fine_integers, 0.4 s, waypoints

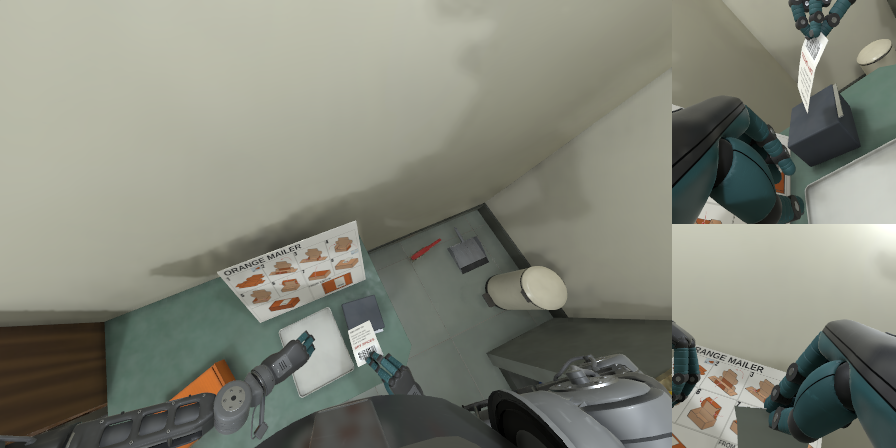R 76 -81 1024, 69 51 -52, 57 6 82, 0, tips 14 39 124, 24 48 125, 7 52 125, -10 42 56. L 137 100 976, 19 -18 -97, -35 91 -24, 20, tips 15 -29 124, 21 -64 125, 4 -65 125, -12 -65 122. Base. Head -12 69. Camera 214 -12 1712, 35 -8 -93, -21 -98 0
7552,-8142,102358,14365,20384,13366,0,1446,3886,12421,2391,4771,12482,677,5221,12509,-1028,4201,5617,13659,10018,97574,-5561,29171,-3185,2040,1524,-2907,12440,2093,-6421,12540,409,-6473,12535,-1221,-6496,12179,0,0,0,-2109,12007

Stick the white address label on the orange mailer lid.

7667,-7959,102345,14369,20359,13383,0,1566,4881,12089,2291,4571,12382,621,4795,12293,-1028,4301,5517,13776,10243,97579,-5557,29155,-3176,2052,1543,-2889,12464,2110,-6396,12568,362,-6539,12517,-1223,-6490,12181,-1658,8871,1465,-2111,12007
